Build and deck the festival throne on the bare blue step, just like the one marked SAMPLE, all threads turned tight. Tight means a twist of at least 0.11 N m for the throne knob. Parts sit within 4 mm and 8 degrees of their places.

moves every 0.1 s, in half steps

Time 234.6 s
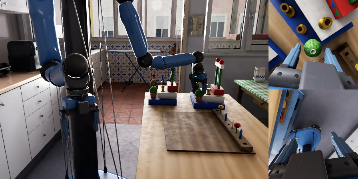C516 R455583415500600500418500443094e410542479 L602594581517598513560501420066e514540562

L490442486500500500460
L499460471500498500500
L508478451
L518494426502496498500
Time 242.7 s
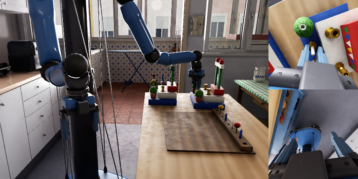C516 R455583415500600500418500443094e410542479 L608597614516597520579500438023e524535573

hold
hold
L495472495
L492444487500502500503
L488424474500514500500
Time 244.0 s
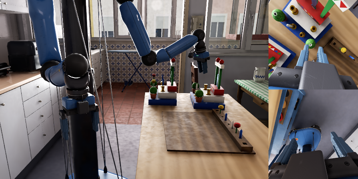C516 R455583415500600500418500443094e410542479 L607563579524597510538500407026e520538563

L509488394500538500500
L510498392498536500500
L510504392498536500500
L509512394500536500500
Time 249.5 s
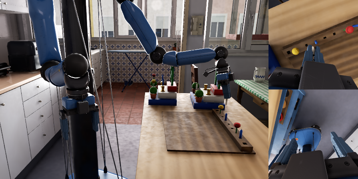C516 R455583415500600500418500443094e410542479 L621585516521596484441499419009e531532546

L496478609502482500500
L494482609500482500500
L492486608500482500500
L488490608502482500500
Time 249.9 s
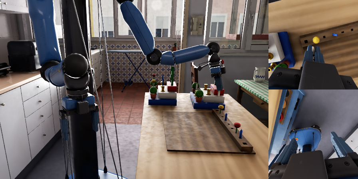C516 R455584415500600500418500443094e410542479 L619580544523596488455500411009e527535555

L486494609502482500500
L484498609500482500500
L480502608500482500500
L476506608502482500500
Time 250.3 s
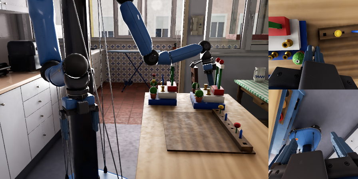C516 R455583415500600500418500443094e410542479 L615580568525596491468500405009e523537562

L475512605502482500500
L475516603500482500500
L472524599500482500500
L471530590500484500500
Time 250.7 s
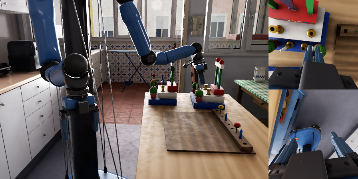C516 R455583415500600500418500443094e410542479 L609585591526596494481499402009e519538568

L478532561502488500500
L487530532502492500500
L494518513
hold
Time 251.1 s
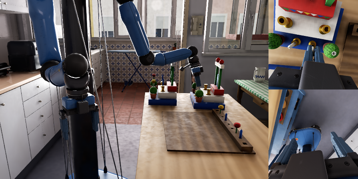C516 R455583415500600500418500443094e410542479 L606590598526596496486500401009e517539570

hold
hold
L500508500
L500514498
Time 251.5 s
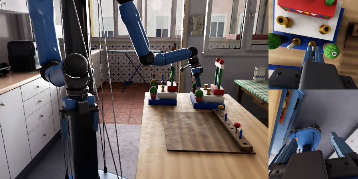C516 R455583415500600500418500443094e410542479 L606590597526597496486500401009e517539570

L500516498
L500514500
L500516500500500502500
L500516500
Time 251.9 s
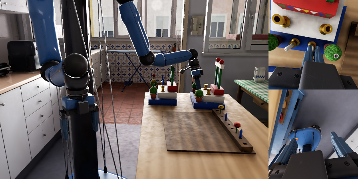C516 R455584415500600500418500443094e410542479 L606595597525597496486500401009e517539570

L502512500
L502510500500500502500
L500506500
hold
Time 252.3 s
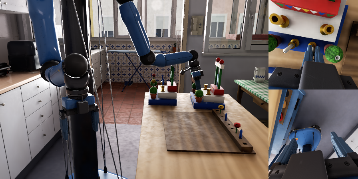C516 R455583415500600500418500443094e410542479 L606596597524597496486500401009e518538571

hold
L500502500500500500514
hold
hold
hold
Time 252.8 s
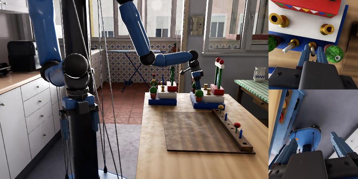C516 R455584415500600500418500443094e410542479 L606597597524597496486500401023e517538571

hold
hold
hold
hold
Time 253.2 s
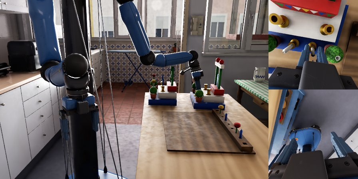C516 R455583415500600500418500443094e410542479 L606597597524597496486500401023e518538571

hold
hold
hold
hold
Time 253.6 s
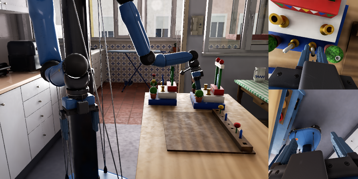C516 R455583415500600500418500443094e410542479 L606597597524597496486500401023e518538571

hold
L492474501
L486452500500500500514
L489452494500502500500
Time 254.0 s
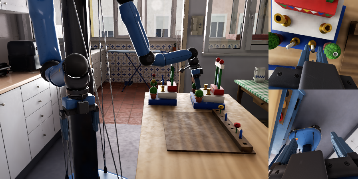C516 R455583415500600500418500443094e410542479 L605591597525597496486500401023e516539570

L491462480500504500500
L496472449500508498500
L501482419500514498500
L506488402498516498500
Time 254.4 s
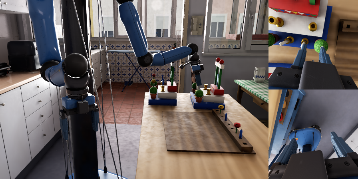C516 R455583415500600500418500443094e410542479 L604585589525597495481500402037e514540567

L507492396498516498500
L507494396499516496500
L507498396499516496500
L507500396498518498500
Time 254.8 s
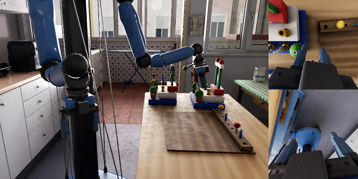C516 R455584415500600500418500443094e410542479 L606583563527596491467501406037e512541561

L507500396496518497500
L509500394496516497500
L509502394498516498500
L509502394499518496500
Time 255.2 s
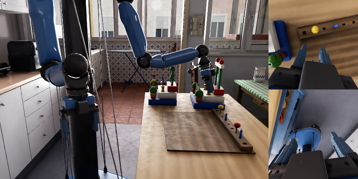C516 R455583415500600500418500443094e410542479 L608584542527595487457500410037e513541556

L509504396497518495500
L509504396496516497500
L507506396496516497500
L509508394496518497500
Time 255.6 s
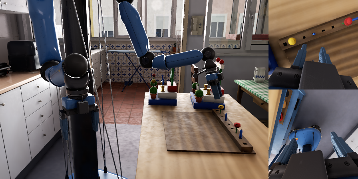C516 R455583415500600500418500443094e410542479 L610585516528594482444500417037e517539549

L511512396496518497500
L513514397496516497500
L513518399498516498500
L514526405499516496500
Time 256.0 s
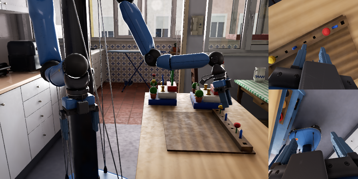C516 R455583415500600500418500443094e410542479 L612588495526594477435500424037e525534540

L514536415496516497500
L514540441496512497500
L513538470498506498500
L508524491
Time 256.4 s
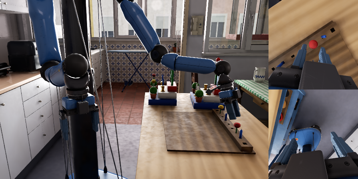C516 R455584415500600500418500443094e410542479 L615597478526593473427500431037e532528533

hold
L500498502
hold
hold
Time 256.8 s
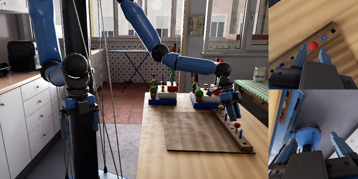C516 R455583415500600500418500443094e410542479 L616598478526593473427500431037e532528533

hold
L503514496
L507526493
L508528491
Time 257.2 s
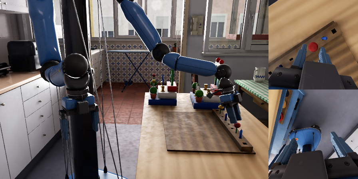C516 R455583415500600500418500443094e410542479 L617601477526593473427500431037e534526531

L505528493
L505522495
L505514497
L503506496
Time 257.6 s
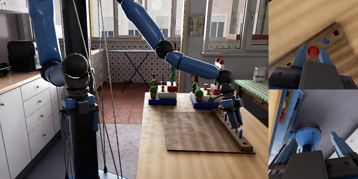C516 R455584415500600500418500443094e410542479 L618606476526593473427500431037e538523529

hold
hold
L500498502500500500497
L500500502500500500496
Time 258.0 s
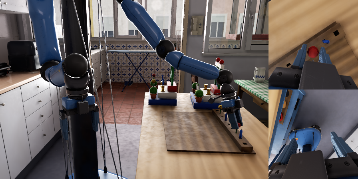C516 R455583415500600500418500443094e410542479 L618606476526593473427500431037e538522529

L500500500
hold
L500498500500500500497
hold
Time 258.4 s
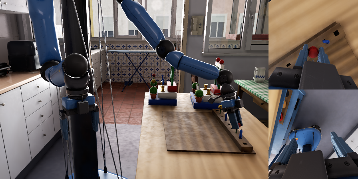C516 R455584415500600500418500443094e410542479 L618606476526593473427500431030e538522529

L500500500500500500497
hold
hold
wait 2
L500500500500500500497
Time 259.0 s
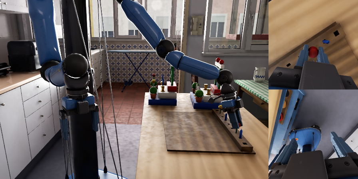C516 R455583415500600500418500443094e410542479 L618606476526593473427500431028e538522529

L500500502500500500496
L500500502500500500509
L500500500500500500497
L500500500500500500496
L500500500500500500509
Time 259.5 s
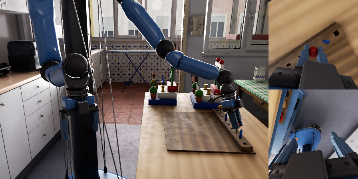C516 R455583415500600500418500443094e410542479 L618606476526593473427500431025e538522529

hold
hold
hold
hold
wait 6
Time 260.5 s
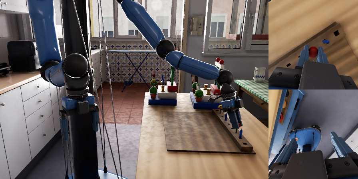C516 R455583415500600500418500443094e410542479 L618607476526593473427500431025e538522529

L500476500
L500452502
L498444510
L498444522500502500500
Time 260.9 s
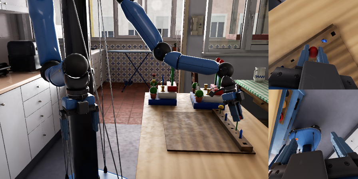C516 R455584415500600500418500443094e410542479 L618597477526593473427500432025e535526531

L496450550
L495456578
L497464595500502502500
L495470603
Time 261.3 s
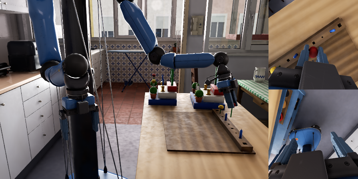C516 R455584415500600500418500443094e410542479 L617588492525593472426500432025e529532540

L495476605500502500500
L495480603
L495480603502502500500
L495482605
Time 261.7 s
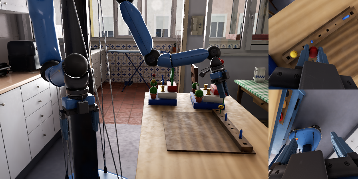C516 R455583415500600500418500443094e410542479 L616582518525593472425500434025e524536550

L495484605500502500500
L495484603500502500500
L497484605502502502500
L497486605502502502500
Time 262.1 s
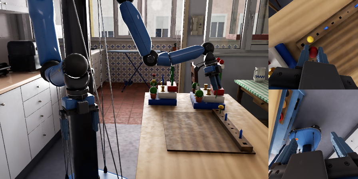C516 R455583415500600500418500443094e410542479 L615579541524593472424500435025e522538557

L495486603500502500500
L495486603500502500500
L495488605502502500500
L495488605502502500500
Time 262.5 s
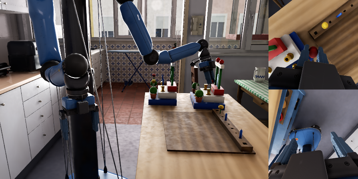C516 R455584415500600500418500443094e410542479 L614576562524593471423500436025e523537565

L495490605
L495490605500502500500
L497490605
L495492605502502500500
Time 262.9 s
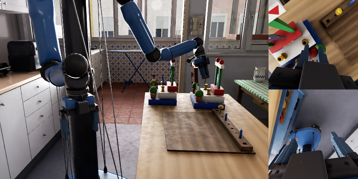C516 R455583415500600500418500443094e410542479 L613574588523593471422500437025e526534574

L495492603
L495492603502502500500
L495494605
L495496605500502500500
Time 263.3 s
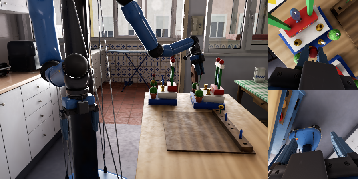C516 R455584415500600500418500443094e410542479 L612572609523593471421500439025e530529585

L496498601
L497504591
L498512561502500500500
L497518530
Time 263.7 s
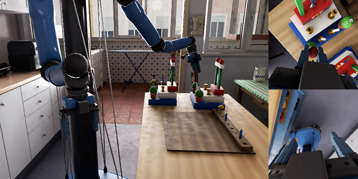C516 R455583415500600500418500443094e410542479 L611574628522593470420500439025e535521596

L498512510
hold
hold
hold
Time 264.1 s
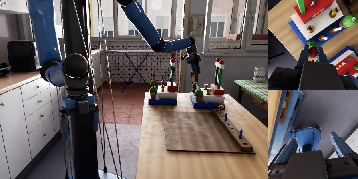C516 R455584415500600500418500443094e410542479 L611575629522593471421500439025e535521597

L500508500
L500514498
L500514498
L500516498
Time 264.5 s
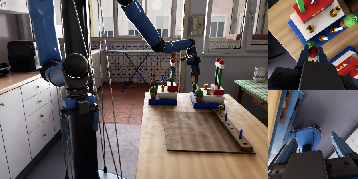C516 R455583415500600500418500443094e410542479 L611578629522593471421500439025e535521596

L500518500
L500518500
L498524500
L498526500
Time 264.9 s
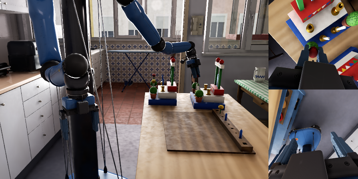C516 R455583415500600500418500443094e410542479 L611583628522593471421500439025e535521597

L500518502
hold
hold
hold
L500500500500502500512
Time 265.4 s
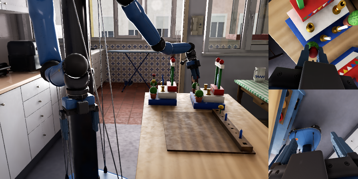C516 R455584415500600500418500443094e410542479 L611585629522593471420500439025e535520597

hold
L500500500500500500500
hold
hold
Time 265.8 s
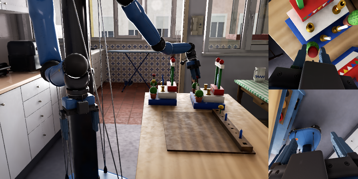C516 R455583415500600500418500443094e410542479 L611585629522593471420500440037e535520597

hold
hold
hold
L495474507
L488452512
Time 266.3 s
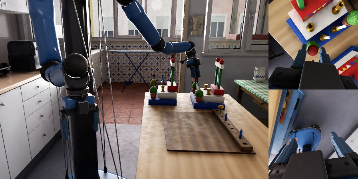C516 R455583415500600500418500443094e410542479 L610581630522593471420500440037e535520597

L487452506
L492464489
L497480455500498500500
L502492423
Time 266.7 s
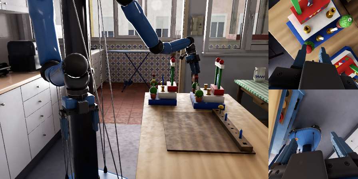C516 R455583415500600500418500443094e410542479 L608574624523593471421500439037e532524594

L506502404498498500500
L507506396498496500500
L507510394
L507512394500496500500
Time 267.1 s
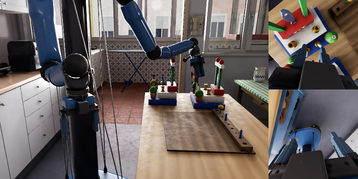C516 R455584415500600500418500443094e410542479 L610576601523593472422500437037e527532581

L507514396
L509516398498498500500
L511518396498496500500
L509520396
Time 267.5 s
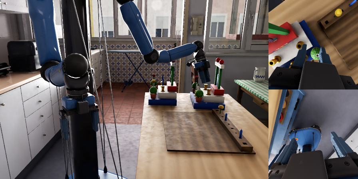C516 R455583415500600500418500443094e410542479 L612580577524593472424500435037e523536571

L509520396498498500500
L511522398498496500500
L510528400
L512532401500498500500
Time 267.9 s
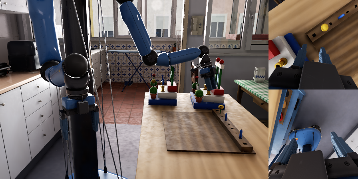C516 R455583415500600500418500443094e410542479 L615586554524593472426500433037e521538563

L515538407500496500500
L518546418
L516548442498498498500
L513544468
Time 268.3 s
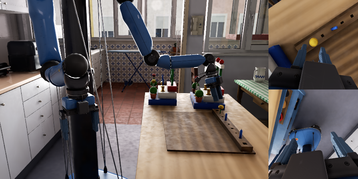C516 R455584415500600500418500443094e410542479 L618596538526593473427500432037e523537557

L506526489
hold
L500498502
hold
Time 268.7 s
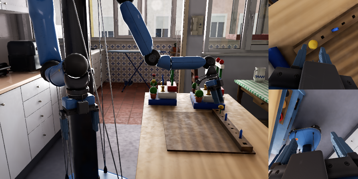C516 R455583415500600500418500443094e410542479 L619598538526593473427500432037e524537557

L502502500
L507512495
L512522490
L510528489
